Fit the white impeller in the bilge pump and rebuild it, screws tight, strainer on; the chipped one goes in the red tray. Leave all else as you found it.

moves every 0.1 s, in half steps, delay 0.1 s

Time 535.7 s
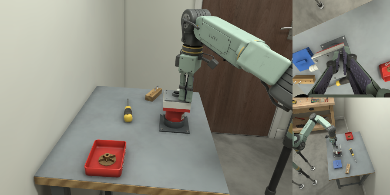C525 R540584435500600500437500422008e578545356

R502502502500530500500
hold
R500502498500490500500
R498502496500448500500
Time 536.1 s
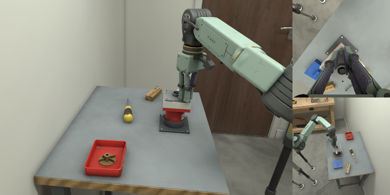C525 R540584436500600500421500439015e577546357

R496500496500404500500e522456498
R496500494500382500500
R496500492500378500500
R498500492500378500500e524462500
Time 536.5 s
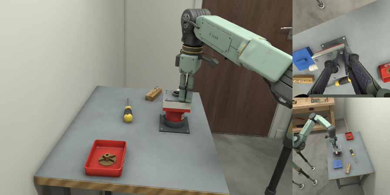C525 R540584435500600500478500402015e582536356

R500500494500376500500e516478498
R502500494500378500500e506498496
R504500494500378502500e510492496
R506500496500380502500e506498496
